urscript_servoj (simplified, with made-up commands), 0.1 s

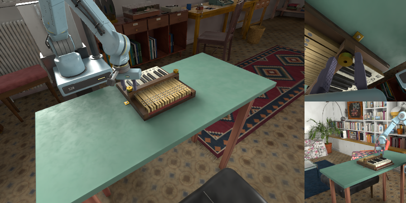R joints -7 36 18 109 -29 44 -117, 515 166 90, -1 0 -100, -62 -79 1, 38. Torso joints 519. Base. Camera 1094 -16 479, -68 37 -63, 52 85 -8
servoj([-0.1155, 0.6313, 0.3221, 1.9019, -0.5110, 0.7709, -2.0476])
rq_move(120)
set_torso([0.519])
set_base([0.000, 0.000, 0.0000])

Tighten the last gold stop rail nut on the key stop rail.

servoj([-0.0116, 0.6662, 0.4511, 1.8749, -0.6323, 0.8203, -2.4560])
